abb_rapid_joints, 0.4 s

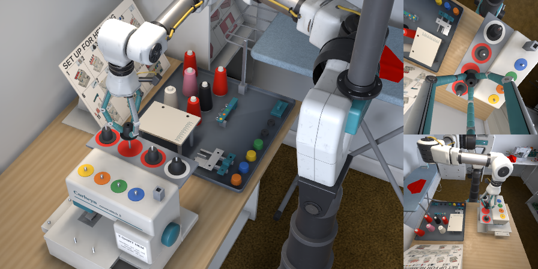R joints 94 19 -92 107 93 -88 0, 514 54 1086, 1 1 -100, 5 100 1, 23, tips 0 -18 199, 16 9 199, -15 8 199. Torso joints 475. Base. Camera -170 965 2243, 32 -61 -72, -89 -46 0
MoveAbsJ [94.2,18.9,-92.4,106.7,92.8,-87.5,0.4], vmax, fine, tool0;
g_MoveTo 22.5;
Set_thumb [0.0,-17.8,198.5];
Set_index [15.6,9.2,198.8];
Set_middle [-14.8,8.5,198.8];
Set_torso [474.5];
Set_base [0.0,0.0,0.0];

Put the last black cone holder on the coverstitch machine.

MoveAbsJ [90.5,18.7,-95.1,105.9,88.4,-84.9,0.1], vmax, fine, tool0;
g_MoveTo 7.9;
Set_thumb [0.0,-9.0,196.1];
Set_index [2.1,1.4,194.2];
Set_middle [-1.0,2.2,193.9];
Set_base [0.1,0.0,0.0];
